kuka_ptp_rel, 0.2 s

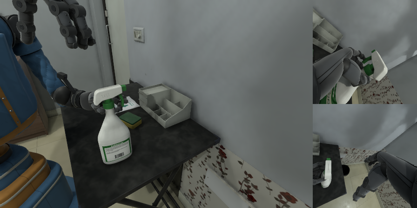R joints 119 23 -80 96 -105 95 -109, 552 -60 1152, 0 0 -100, 100 0 0, 96, tips 17 -13 122, 29 106 123, 6 107 125, -18 107 121. L joints 15 13 -36 119 -40 -44 141, 560 64 944, 72 -69 0, -69 -72 5, 42, tips 13 -22 123, 28 -96 124, 6 -65 126, -13 -40 59. Torso joints 300. Camera 784 -301 1178, -18 86 -48, 98 21 0

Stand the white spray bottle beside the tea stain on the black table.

L: GRIP(46.7)
L: SET_thumb({thumb_x 0.8, thumb_y 2.3, thumb_z 0.1})
L: SET_index({index_x 0.2, index_y -2.5, index_z -0.2})
L: SET_middle({middle_x 0.0, middle_y -1.8, middle_z 0.3})
